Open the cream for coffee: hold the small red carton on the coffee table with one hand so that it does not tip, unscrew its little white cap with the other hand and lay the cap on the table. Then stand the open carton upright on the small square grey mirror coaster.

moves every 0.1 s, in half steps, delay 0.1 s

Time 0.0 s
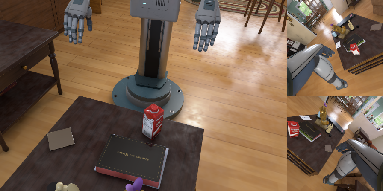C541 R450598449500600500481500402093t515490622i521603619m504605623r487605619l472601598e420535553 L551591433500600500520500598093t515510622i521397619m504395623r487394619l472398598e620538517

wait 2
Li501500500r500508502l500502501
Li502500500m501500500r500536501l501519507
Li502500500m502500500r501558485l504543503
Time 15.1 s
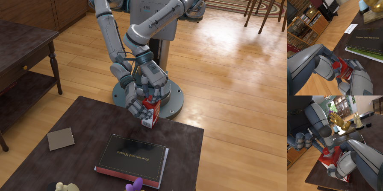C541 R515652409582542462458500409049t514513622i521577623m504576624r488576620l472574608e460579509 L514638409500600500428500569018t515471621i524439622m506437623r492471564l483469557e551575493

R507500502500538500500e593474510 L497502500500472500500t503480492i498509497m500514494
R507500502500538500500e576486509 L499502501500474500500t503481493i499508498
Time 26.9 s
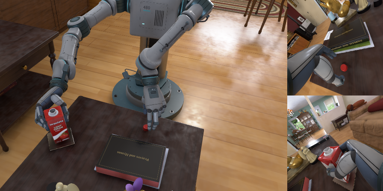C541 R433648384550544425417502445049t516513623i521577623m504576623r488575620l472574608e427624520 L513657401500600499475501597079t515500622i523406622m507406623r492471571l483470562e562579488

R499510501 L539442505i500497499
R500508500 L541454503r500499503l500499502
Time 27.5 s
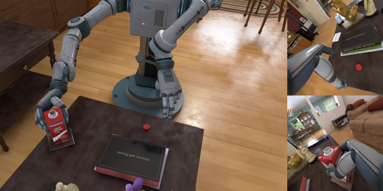C541 R432650384550544425417501445049t517513623i521577623m504576623r488575620l472574608e428625520 L525642403500600499475501597093t515510622i524397619m507395623r491468577l482468567e573569492

hold
hold
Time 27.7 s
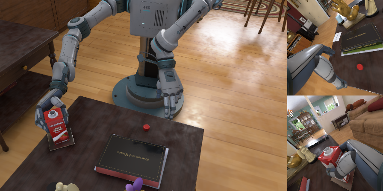C541 R432650384550544425417501445049t517513623i521577623m505575623r488575620l472574608e427625520 L525642403500600499475500597093t515510622i524397619m507395623r491468578l482468570e573569492

R500502500
Rt497520495m500485495r500495499
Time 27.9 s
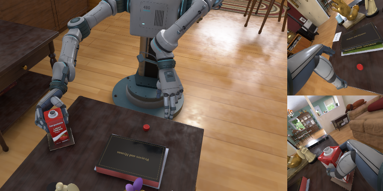C541 R432650384550544425417501445049t517513623i521577623m505575623r488574620l472574608e427625520 L525642403500600500475500597093t515510622i524397619m507395623r491468578l482468570e573569492

L500498500
hold
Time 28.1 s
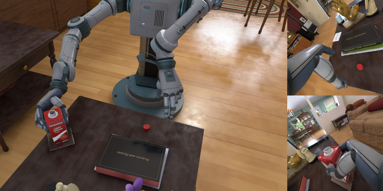C541 R432650384550544425417501445049t516513623i521577623m504575623r488574620l472574608e427625520 L525642403500600500475500597093t515510622i524397619m507395623r491468578l482468570e573569492

hold
hold
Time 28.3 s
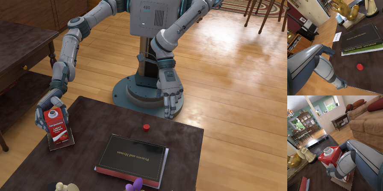C541 R432650384550544425417501445049t516513623i521577623m504575623r487574620l472574608e427625520 L525641403500600500475500597093t515510622i524397619m507395623r491468578l482468570e573569492

R501504499t498510498i500496500m500492498r500498500
R500506500t499500500i500501500m500501500r500501500
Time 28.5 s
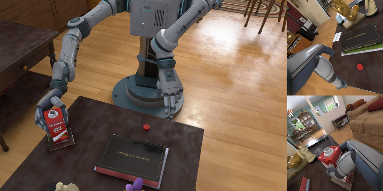C541 R432650384550544425417501445049t516513623i521577623m504575623r487574620l472574608e427625520 L525641403500600500475500597093t515510622i524397619m507395623r491468578l482468570e573569492

Rt500498500i500502500m500502500r500502500l500502500
Rt500496500i500504500m500504500r500504500l500505499
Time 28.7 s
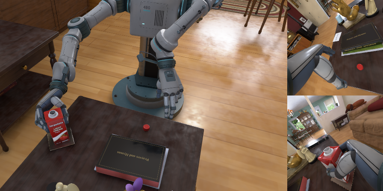C541 R432650384550544425417501445050t516512623i521578623m504576623r487575620l472574608e427625520 L525641403500600499475501597093t515510622i524397619m507395623r491468578l482468570e573569492

Rt499491499i500510500m500512500r500513500l500511498
R499500501t498480498i500518498m500522500r500524500l500520494
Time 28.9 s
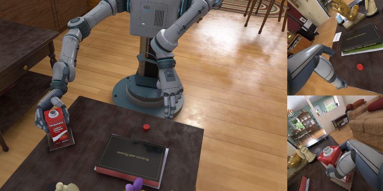C541 R432651384550544425417501445057t517509623i521581623m504579623r487578620l472578607e428626520 L525642403500600500475500597093t515510622i524397619m507395623r491468578l482468570e573569492

R492494512t498477497i500521496m500522500r500523500l499521492
R482492528t499487499m500516499
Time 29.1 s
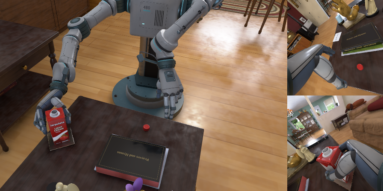C541 R432651385550544425417502445082t516496622i521593622m504594623r487594621l472590604e426626521 L525642403500600500475500597093t515510622i524397619m507395623r491468578l482468570e573569492

R470486544t500498500l500507496
R465480557t500503501m500503500r500503499
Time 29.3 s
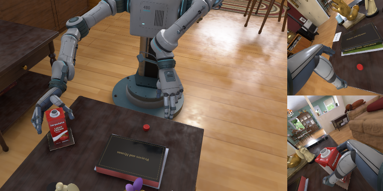C541 R429650388550544425417501445093t515487621i521602619m504603623r487603620l471600599e421626526 L525642403500600500475500597093t515510622i524397619m507395623r491468578l482468570e573569492

R460470566
R459460568
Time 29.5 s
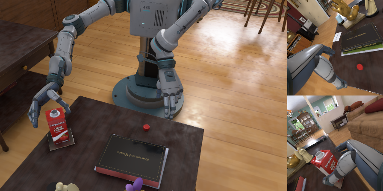C541 R425647395550544425416501445093t515490622i521603619m504605623r487604620l472601599e415624533 L525642403500600500475500597093t515510622i524397619m507395623r491468578l482468570e573569492

R465458557
R476462539
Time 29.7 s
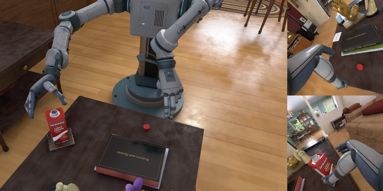C541 R421644401550544425416501445093t515490622i521603619m504605623r487605619l472601599e412623537 L525642403500600500475500597093t515510622i524397619m507395623r491468578l482468570e573569492

R486478521
R495492507
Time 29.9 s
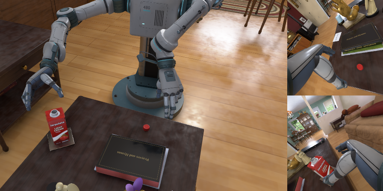C541 R419640405550544425416501445093t515490622i521603619m504605623r487605619l472601599e409621541 L525642403500600500475500597093t515510622i524397619m507395623r491468578l482468570e573569492

hold
hold
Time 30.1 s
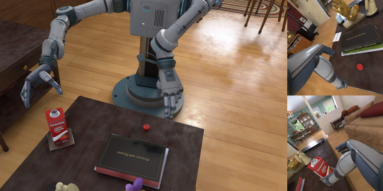C541 R418639406550544425417501445093t515490622i521603619m504605623r487605619l472601599e408620542 L525642403500600500475500597093t515510622i524397619m507395623r491468578l482468570e573569492

hold
hold
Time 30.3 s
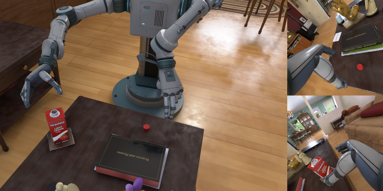C541 R418639406550544425417502445093t515490622i521603619m504605623r487605619l472601599e408620542 L525642403500600500475500597093t515510622i524397619m507395623r491468578l482468570e573569492

hold
hold
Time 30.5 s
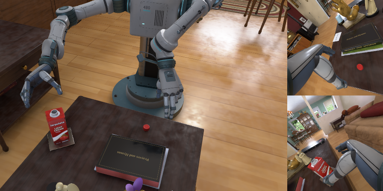C541 R418639406550544425417502445093t515490622i521603619m504605623r487605619l472601599e408620542 L525642403500600500475500597093t515510622i524397619m507395623r491468578l482468570e573569492

hold
hold
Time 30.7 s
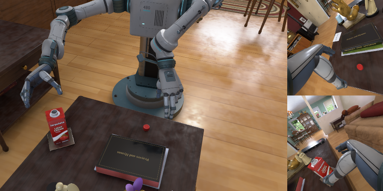C541 R418639406550544425417502445093t515490622i521603619m504605623r487605619l472601599e408620542 L525642403500600500475500597093t515510622i524397619m507395623r491468578l482468570e573569492

hold
hold
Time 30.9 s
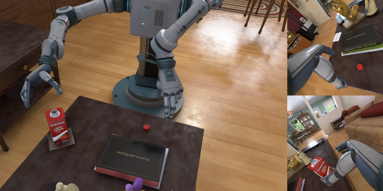C541 R418639406550544425417502445093t515490622i521603619m504605623r487605619l472601599e408620542 L525642403500600500475500597093t515510622i524397619m507395623r491468578l482468570e573569492

hold
hold
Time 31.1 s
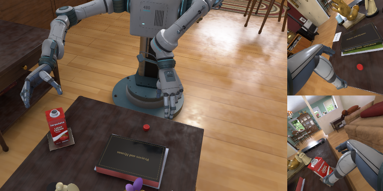C541 R418639406550544425417502445093t515490622i521603619m504605623r487605619l472601599e408620542 L525642403500600500475500597093t515510622i524397619m507395623r491468578l482468570e573569492

hold
hold
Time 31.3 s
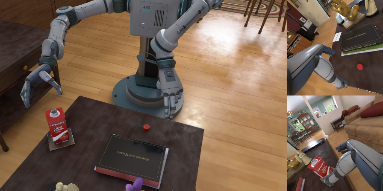C541 R418639406550544425417502445093t515490622i521603619m504605623r487605619l472601599e408620542 L525642403500600500475500597093t515510622i524397619m507395623r491468578l482468570e573569492

hold
